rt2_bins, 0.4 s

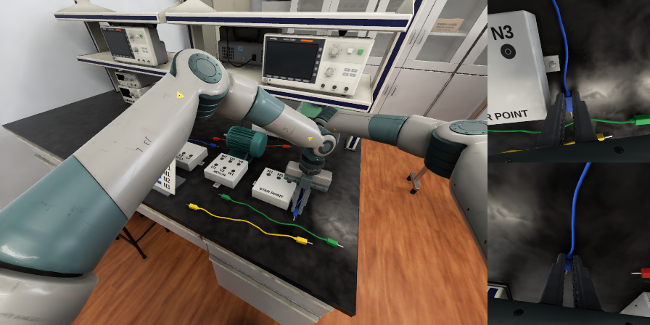R 869 -251 22, 44 -15 -88, 32 95 0, 12. L 535 -129 19, -16 5 -99, -31 -95 0, 12. Base. Camera 141 8 547, 76 9 -65, 12 -99 0

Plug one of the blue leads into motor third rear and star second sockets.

0 127 128 131 128 130 123 255 127 128 141 129 125 128 255 128 128 128
